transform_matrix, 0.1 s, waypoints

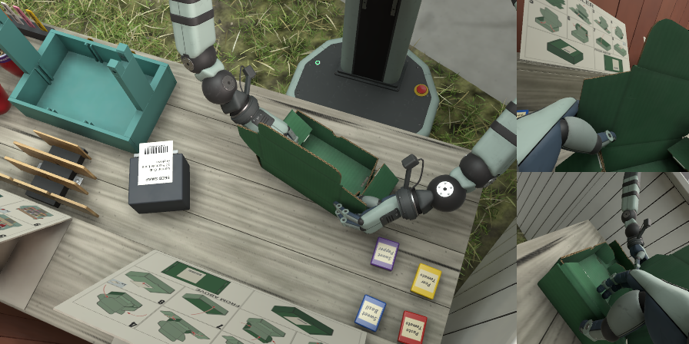R 492 -80 55, 4 15 -99, 18 97 16, 45, tips 13 10 104, 20 68 105, 5 68 105, -8 34 56. L 596 90 93, -14 -90 -42, -98 19 -8, 0, tips 13 -35 104, 19 -44 105, 5 -44 105, -8 -37 47. Base. Camera 920 149 1111, -30 -22 -93, -36 93 -10
right matrix: -0.983 0.180 0.044 0.492 0.185 0.971 0.154 -0.080 -0.015 0.160 -0.987 0.055; gripper: 0.045; thumb: 0.013 0.010 0.104; index: 0.020 0.068 0.105; middle: 0.005 0.068 0.105; ring: -0.008 0.034 0.056
left matrix: -0.148 -0.979 -0.142 0.596 -0.399 0.190 -0.897 0.090 0.905 -0.076 -0.419 0.093; gripper: 0.000; thumb: 0.013 -0.035 0.104; index: 0.019 -0.044 0.105; middle: 0.005 -0.044 0.105; ring: -0.008 -0.037 0.047
base: 0.000 0.000 0.000

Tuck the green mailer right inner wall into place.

right matrix: -0.983 0.183 0.019 0.492 0.183 0.982 0.038 -0.080 -0.012 0.041 -0.999 0.047; gripper: 0.037; thumb: 0.012 0.012 0.105; index: 0.020 0.064 0.105; middle: 0.005 0.059 0.105
left matrix: -0.139 -0.978 -0.159 0.594 -0.404 0.202 -0.892 0.090 0.904 -0.060 -0.423 0.087; thumb: 0.013 -0.063 0.088; index: 0.015 -0.027 0.097; middle: 0.004 -0.030 0.096
base: 0.000 0.000 0.001
